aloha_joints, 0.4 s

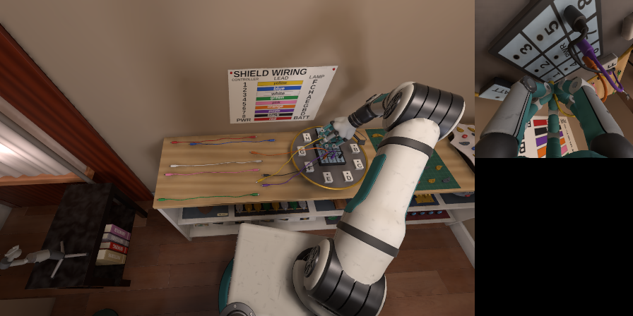R joints 20 56 77 29 67 -140, 637 -94 101, -10 50 -86, -21 83 51, 5, tips 0 -10 142, 9 -4 143, 7 8 142, -7 8 143, -10 -3 143. Torso joints 732. Base. Camera 12 197 865, 52 9 -85, 16 -99 0
[0.352, 0.979, 1.337, 0.500, 1.171, -2.441, 0.03, 0.000, -0.010, 0.142, 0.009, -0.004, 0.143, 0.007, 0.008, 0.142, -0.007, 0.008, 0.143, -0.010, -0.003, 0.143, 0.732, 0.000, 0.000, 0.000]

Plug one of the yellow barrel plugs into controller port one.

[0.350, 1.007, 1.325, 0.502, 1.157, -2.446, 0.06, 0.000, 0.006, 0.130, -0.016, 0.005, 0.121, -0.009, -0.013, 0.122, 0.010, -0.014, 0.121, 0.016, 0.005, 0.122, 0.732, 0.000, 0.000, 0.000]
